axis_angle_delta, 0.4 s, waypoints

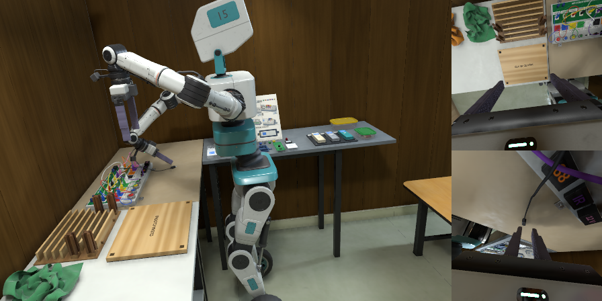R 404 -201 846, -58 -40 -70, 57 -82 0, 27. L 410 379 1189, 0 0 -100, 0 -100 0, 128. Base. Camera 100 1493 1481, -1 -94 -34, -99 5 -10

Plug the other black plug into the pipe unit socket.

right position: -0.6 0.6 -1.0; rotation: 0.29 -0.93 0.24 0.7
left position: -0.1 0.1 -0.1
base: 0.0 0.0 0.0
